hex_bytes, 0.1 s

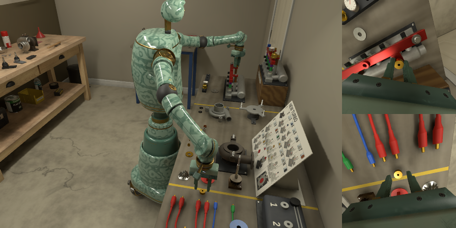R 134 812 787, -1 100 0, -97 -1 22, 41. L 505 677 1906, 0 100 0, 79 0 61, 22. Base. Camera 851, 0 50 86, 100 0 0

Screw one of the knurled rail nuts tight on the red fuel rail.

800800800800800800A15800800800800800800FF7800800800
